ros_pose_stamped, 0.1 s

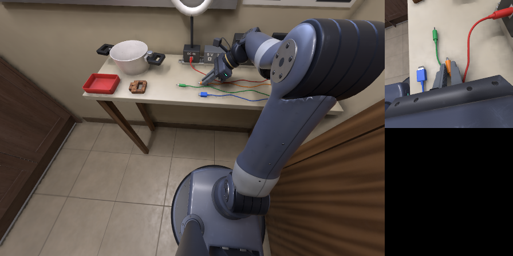R 500 143 819, -3 67 -74, 100 4 -1, 11. Base. Camera 8 159 1228, 51 4 -86, 8 -100 0
pose: {position: {x: 0.5004, y: 0.1428, z: 0.8188}, orientation: {x: -0.649, y: -0.671, z: -0.246, w: 0.261}}
gripper: {position: 0.0114}
base: {forward: 0.0000, left: 0.0000, turn_left: 0.000}

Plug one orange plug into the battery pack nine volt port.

pose: {position: {x: 0.5047, y: 0.1432, z: 0.8369}, orientation: {x: -0.684, y: -0.635, z: -0.262, w: 0.244}}
gripper: {position: 0.0002}
base: {forward: 0.0002, left: 0.0000, turn_left: 0.000}
